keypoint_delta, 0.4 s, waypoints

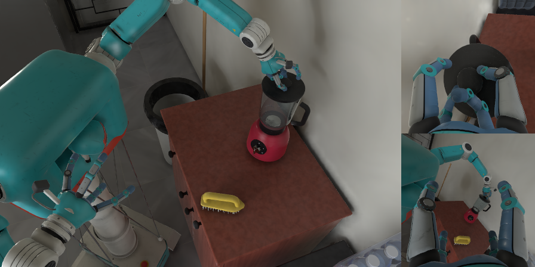R -219 607 345, 42 7 91, 87 25 -42, 126, tips 0 -73 123, 72 0 123, 0 72 123, -72 0 123. L 283 731 772, 57 82 -9, -16 0 -99, 46, tips 0 30 123, 46 0 123, 0 -30 126, 17 0 79. Camera 1113, 0 80 60, 100 0 0

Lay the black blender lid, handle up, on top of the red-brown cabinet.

R500500500 L500476500502499515497500485t500491497i500500500m500513497r500500500
